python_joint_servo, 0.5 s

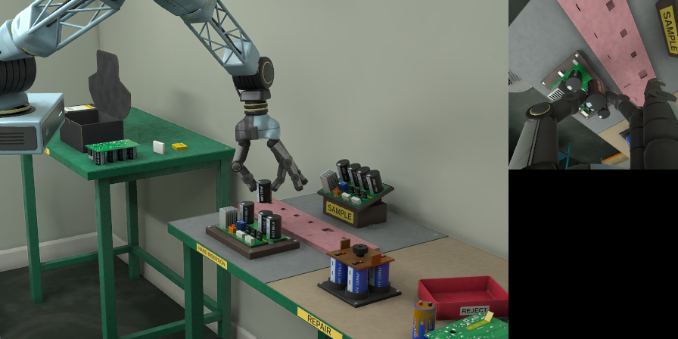R joints 39 57 56 111 107 -53 -110, 693 -2 133, 8 -10 -99, 98 -20 9, 31, tips 0 -24 174, 30 101 174, 0 30 180, -30 95 176. Torso joints 592. Base. Camera 536 -2034 748, 6 96 -27, 100 -7 0
arm.servo_j([0.681, 0.995, 0.983, 1.944, 1.868, -0.928, -1.923])
arm.gripper.move(0.031)
arm.move_thumb(0.000, -0.024, 0.174)
arm.move_index(0.030, 0.101, 0.174)
arm.move_middle(0.000, 0.030, 0.180)
arm.move_ring(-0.030, 0.095, 0.176)
torso.move(0.592)
base.move(0.000, 0.000, 0.000)

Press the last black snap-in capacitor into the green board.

arm.servo_j([0.748, 1.018, 1.011, 1.941, 1.918, -1.004, -2.225])
arm.gripper.move(0.016)
arm.move_thumb(0.000, -0.013, 0.170)
arm.move_index(0.030, 0.107, 0.170)
arm.move_middle(0.000, 0.012, 0.175)
